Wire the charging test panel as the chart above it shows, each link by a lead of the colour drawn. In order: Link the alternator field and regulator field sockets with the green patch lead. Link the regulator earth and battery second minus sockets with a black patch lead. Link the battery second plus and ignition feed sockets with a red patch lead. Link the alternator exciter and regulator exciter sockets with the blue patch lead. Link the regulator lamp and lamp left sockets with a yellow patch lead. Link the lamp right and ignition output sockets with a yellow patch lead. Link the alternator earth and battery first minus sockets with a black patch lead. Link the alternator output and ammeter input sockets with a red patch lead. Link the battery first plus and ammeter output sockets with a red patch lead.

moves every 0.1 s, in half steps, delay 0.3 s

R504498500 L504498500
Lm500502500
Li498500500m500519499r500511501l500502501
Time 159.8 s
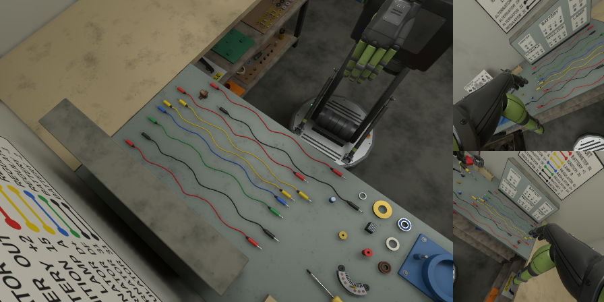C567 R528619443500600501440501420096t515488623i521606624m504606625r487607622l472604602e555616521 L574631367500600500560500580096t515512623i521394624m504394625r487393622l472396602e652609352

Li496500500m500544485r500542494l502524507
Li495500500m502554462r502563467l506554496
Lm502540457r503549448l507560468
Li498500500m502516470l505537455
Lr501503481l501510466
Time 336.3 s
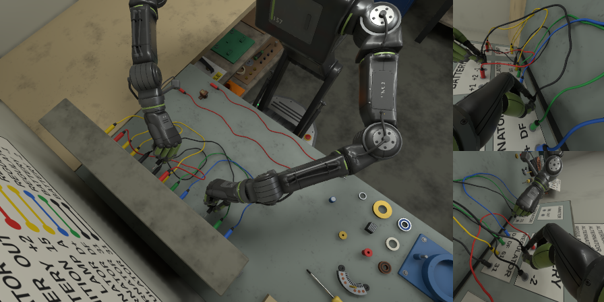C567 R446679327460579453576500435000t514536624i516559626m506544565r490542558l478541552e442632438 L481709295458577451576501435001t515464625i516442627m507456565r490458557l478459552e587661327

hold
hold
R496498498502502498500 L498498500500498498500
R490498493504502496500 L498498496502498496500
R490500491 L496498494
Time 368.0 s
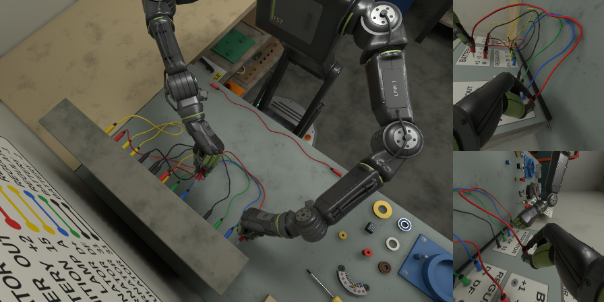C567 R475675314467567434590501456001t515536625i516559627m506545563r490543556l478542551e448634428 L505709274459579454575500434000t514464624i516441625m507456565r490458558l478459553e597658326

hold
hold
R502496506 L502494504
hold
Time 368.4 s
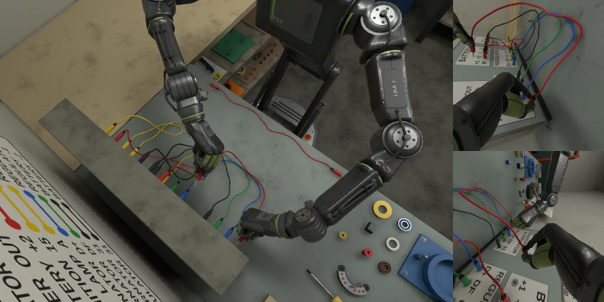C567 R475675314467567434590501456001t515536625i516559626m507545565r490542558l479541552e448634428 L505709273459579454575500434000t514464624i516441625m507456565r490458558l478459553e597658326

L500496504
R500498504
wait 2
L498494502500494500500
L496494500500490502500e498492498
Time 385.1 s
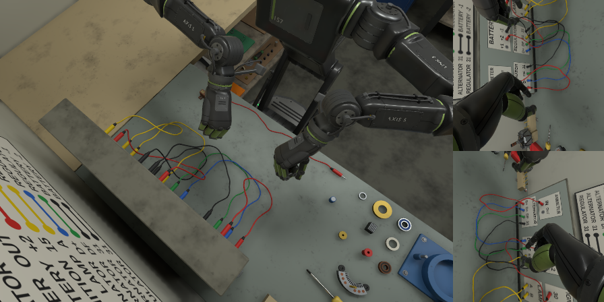C567 R481673344458591499514505401009t515530624i515564625m507543574r490540566l479539560e450624429 L535673309513586450599487504010t515471625i515435625m506457574r490460566l478461560e627633332

R486506533497536514500 L507506514498490498500
R486508537499536514500 L507508516496488498500
R482508539499536512500e517490485 L507510516496488498500
R482510541499536512500e517482489 L509512516496486500500
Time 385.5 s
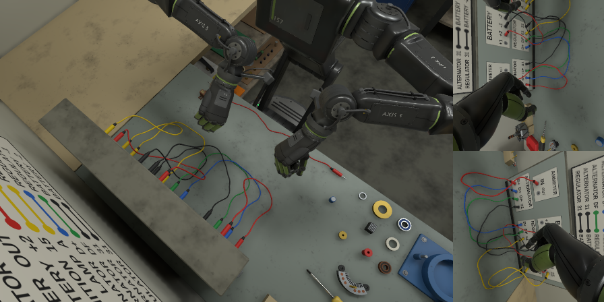C567 R478674351449586510486503401009t515530624i515564625m507543574r490540566l479539560e452621427 L536675311517585450598487511010t515471625i515435625m506457574r490460566l478461560e626633331

R480510547501536512500e515486491 L511512519494484500500
R475514555501536510500 L513516521492482502500
R471516563502536506500 L515520523492480502500
R468520568504532504500e493488514 L519524523492478502500
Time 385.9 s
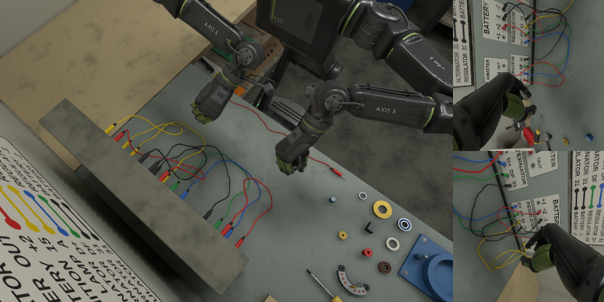C567 R474676360446581524459500409009t515530624i515564625m507543574r490540566l479539560e456618424 L538678314523584450597486522010t515471625i515435625m506457574r490460566l478461560e625633331

R468522572506524502500e497470520 L521526523490478501500
R473518563504514502500e495470524 L519522519492480502500
R481514549e497474522 L513516515494484502500
R491508528e499484514 L508508508496492502500
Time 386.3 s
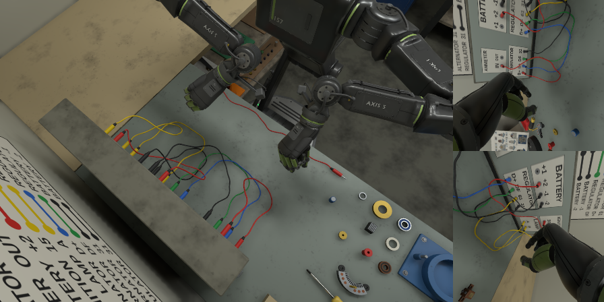C567 R467680374450578539438499422009t515530624i515564625m507543574r490540566l479539560e455617425 L542683318530581449592489538010t515471625i515435625m506457574r490460566l478461560e622635330

Re500494504
R500498502
L500498502
hold
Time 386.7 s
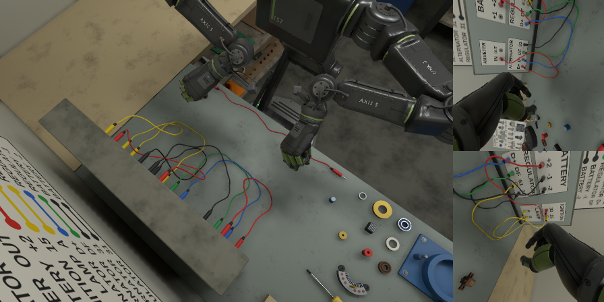C567 R464683383451577541435499424009t515530624i515564625m507543574r490540566l479539560e454611430 L545686321534579449588492546010t515471625i515435625m506457574r490460566l478461560e620636329

hold
hold
R498498502 L500498504
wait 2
R500498502
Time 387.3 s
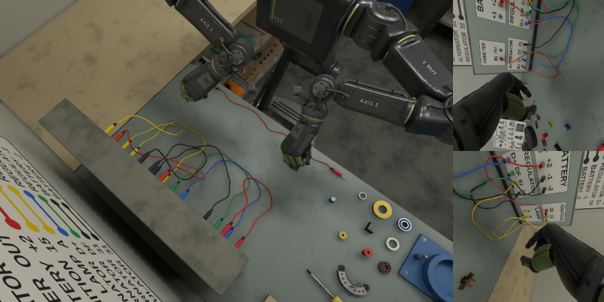C567 R464683383451577542435500424009t515530624i515564625m507543574r490540566l479539560e454611430 L545686321534579449588492546010t515471625i515435625m506457574r490460566l478461560e620636329

hold
B498504500
B491514500
B483527500
B477537500
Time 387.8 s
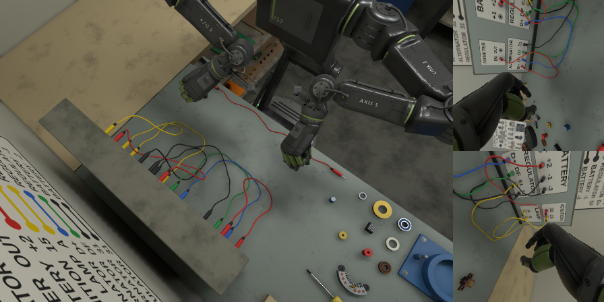C567 R464683382451577542435500424009t515530624i515564625m507543574r490540566l479539560e454611430 L545686321534579449588492546010t515471625i515435625m506457574r490460566l478461560e620636329

L516498499 B476539500
B479533500
B487521500
hold
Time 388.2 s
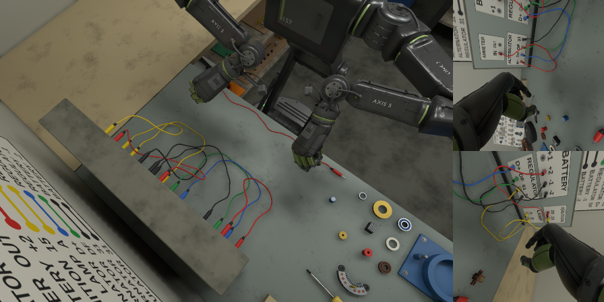C567 R474683381452577541435500424009t515530624i515564625m507543574r490540566l479539560e466611428 L556686319534579449588491546010t515471625i515435625m506457574r490460566l478461560e633637327

hold
hold
hold
hold
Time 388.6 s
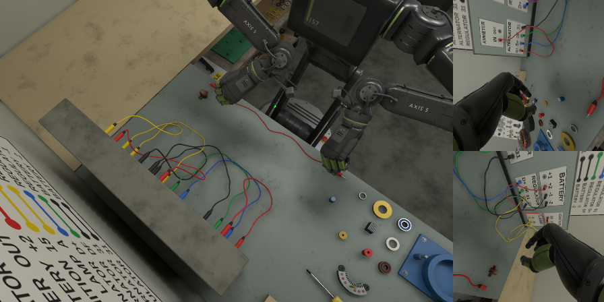C567 R489682379451576542435499424009t515530624i515564625m507543574r490540566l479539560e477611427 L570686317533579449588492546010t515471625i515435625m506457574r490460566l478461560e642636325

hold
hold
hold
hold
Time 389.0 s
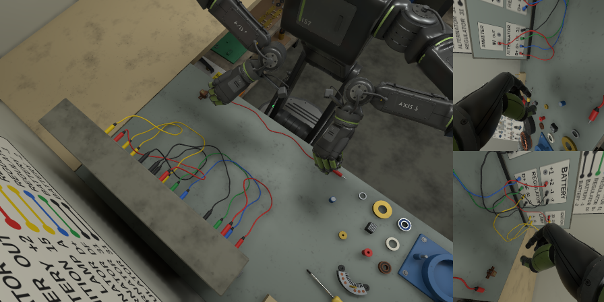C567 R486683379451577542435500424009t515530624i515564625m507543574r490540566l479539560e477611426 L567686317534579449588491546010t515471625i515435625m506457574r490460566l478461560e643636325

hold
R499516518 L508512508
R498536536 L519530513
R491556556502500498500 L525546519502496498500
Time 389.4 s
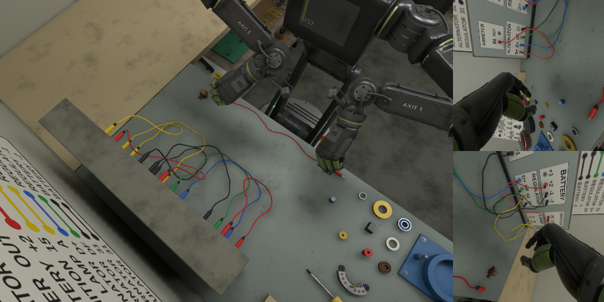C567 R487683379451577542435500424009t515530624i515564625m507543574r490540566l479539560e477611427 L568686317534579449588492546010t515471625i515435625m506457574r490460566l478461560e643636325

R484566567506500494500 L525552521504492496500
R483558565515500487500 L521548521511488489500
R483546559523500479500e472518537 L519540517517484479500
R485538559527500477500e472514541 L519536515521484475500
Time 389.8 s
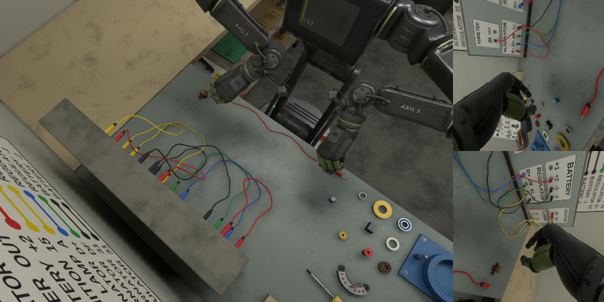C567 R486691386451577542435501424009t515530624i515564625m507543574r490540566l479539560e474615428 L571693319535579450588491547010t515471625i515435625m506457574r490460566l478461560e644639325

R487532561525500479500e474516541 L521534517517484477500
R486532567511500491500e476516543 L525534519503482490500
R486532569494500506500 L525536521486480505500
R491528560483502515500e489514517 L521530521477484515500e488524497
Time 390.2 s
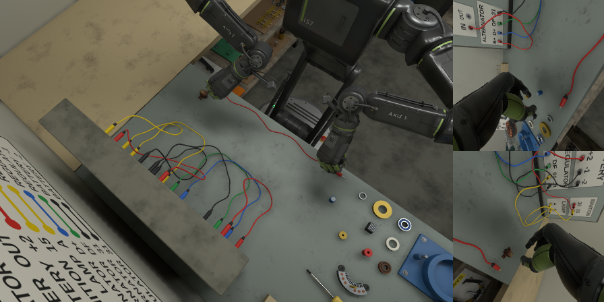C567 R482702400461575554436521426009t515530624i515564625m507543574r490540566l479539560e467620436 L576703323550579464580474554010t515471625i515435625m506457574r490460566l478461560e640642324

R496524546477502519500e492526506 L515524517473488521500
R498524532477500519500 L511524511475488519500
R499530524481500515500 L508528508479488517500
R497536514487500511500 L502528504485490511500
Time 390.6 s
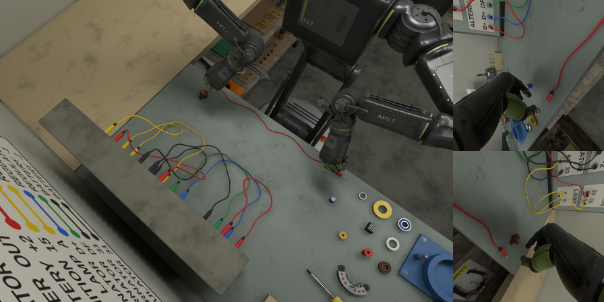C567 R479709414461575554436520426009t515530624i515564625m507543574r490540566l479539560e463624443 L582711328555577466572478566010t515471625i515435625m506457574r490460566l478461560e636647323

R500538506494500508500 L500528502490492505500
R502530502 L498522502
R502518500 L500514502498498502500
hold
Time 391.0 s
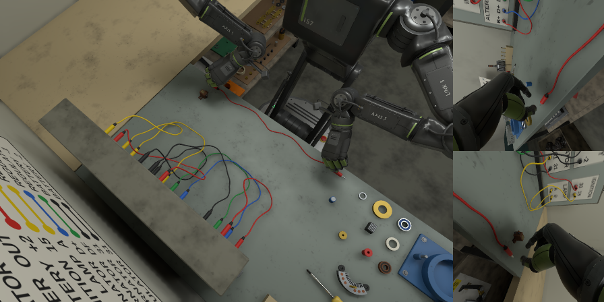C567 R479716419453577543435502424009t515530624i515564625m507543574r490540566l479539560e462632442 L583717329549577458567497574010t515471625i515435625m506457574r490460566l478461560e633654323

R502500502
hold
hold
hold
